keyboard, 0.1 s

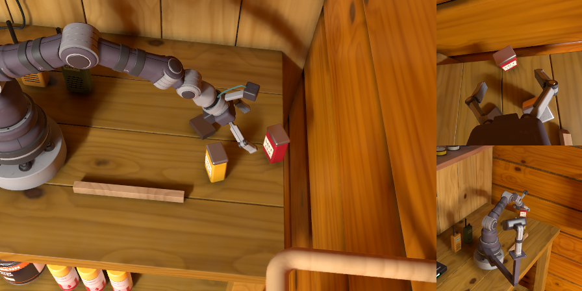R 119 746 570, 67 74 7, 10 1 -99, 88. Camera 1731, 6 82 58, 100 -7 0

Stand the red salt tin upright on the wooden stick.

> d5 f2 w2 l1
